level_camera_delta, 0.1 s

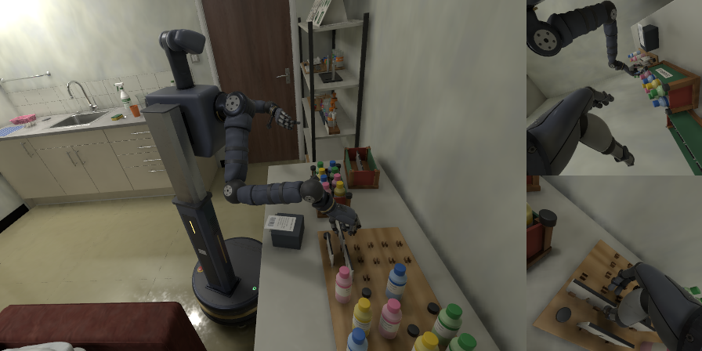R 193 672 634, 0 100 0, 100 0 -6, 28, tips 15 25 124, 23 69 126, 6 68 125, -10 40 66, -21 39 60. L 96 498 1219, 85 28 -44, 41 18 90, 96, tips 15 12 123, 21 -106 124, 4 -106 125, -13 -107 122, -28 -104 102. Base. Camera 1572, -7 54 84, 99 13 0

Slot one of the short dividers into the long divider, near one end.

R500503500500500500499t500502500i500497500m500498500r500500500l500500500 L500500500 B500500500
